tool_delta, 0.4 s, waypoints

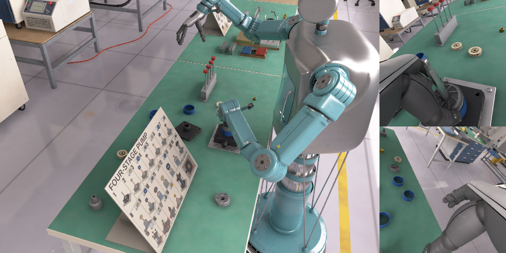R 15 674 1521, 4 99 -13, -95 0 -30, 96, tips 15 -12 123, 21 106 124, 4 106 125. L 173 901 1168, 31 93 18, 49 1 -87, 35, tips 15 -12 124, 14 -78 125, 6 -45 63. Base. Camera 1783, 0 62 79, 100 0 0

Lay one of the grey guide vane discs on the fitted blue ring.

L500500503500500500485t500483498i502516497m500500500 B500500500
